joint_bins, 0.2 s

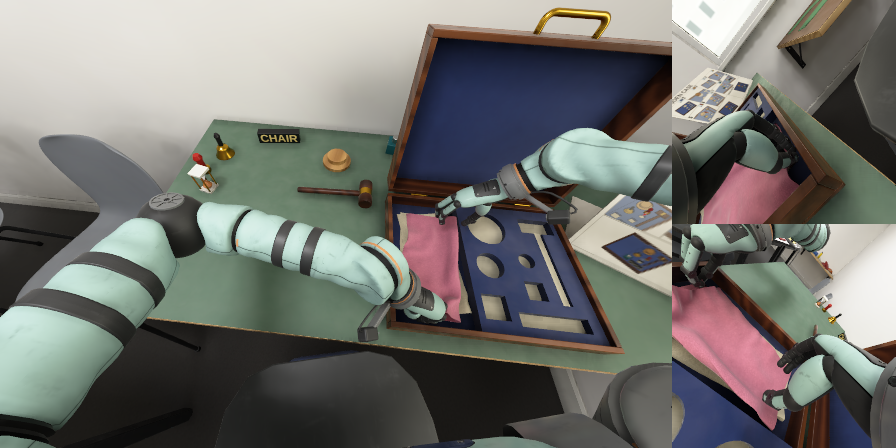R joints 73 102 -77 115 145 -53 -50, 431 -316 77, -3 0 -100, 27 96 -1, 36, tips 13 15 104, 18 63 105, 4 63 105. L joints 87 12 -81 109 77 -55 24, 255 -193 29, -3 -10 -99, 29 95 -11, 0, tips 14 -34 104, 17 -43 104, 4 -42 102. Torso joints 153. Base. Head -7 44. Camera 201 -13 488, 52 -9 -85, -12 -99 3

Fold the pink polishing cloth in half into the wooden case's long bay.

124 140 126 148 125 138 149 91 128 129 128 128 127 128 128 127 128 128 128 128 128 128 128 128 0 128 128 128 128 128 128 128 128 128 128 128 128 128 128 128
